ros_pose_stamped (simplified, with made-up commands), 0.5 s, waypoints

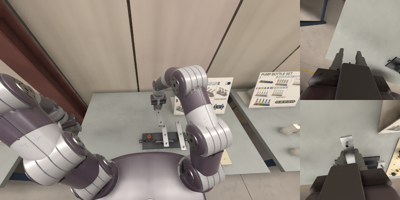R 458 -77 148, 1 -1 -100, 8 -100 1, 29. L 297 414 189, -1 0 -100, 30 -96 0, 40. Base. Camera 18 -2 785, 63 -3 -78, -5 -100 0
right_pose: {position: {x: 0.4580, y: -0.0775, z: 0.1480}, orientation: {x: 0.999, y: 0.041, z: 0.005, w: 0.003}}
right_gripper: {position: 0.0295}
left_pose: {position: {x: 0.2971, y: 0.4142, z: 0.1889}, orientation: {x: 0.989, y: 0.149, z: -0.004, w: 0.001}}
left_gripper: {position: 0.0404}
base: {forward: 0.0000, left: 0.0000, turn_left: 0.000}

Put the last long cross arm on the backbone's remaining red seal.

right_pose: {position: {x: 0.3341, y: -0.0201, z: 0.1523}, orientation: {x: 1.000, y: 0.003, z: -0.002, w: 0.002}}
right_gripper: {position: 0.0205}
left_pose: {position: {x: 0.2972, y: 0.4144, z: 0.1889}, orientation: {x: 0.989, y: 0.149, z: -0.003, w: 0.001}}
base: {forward: -0.0001, left: 0.0000, turn_left: 0.000}
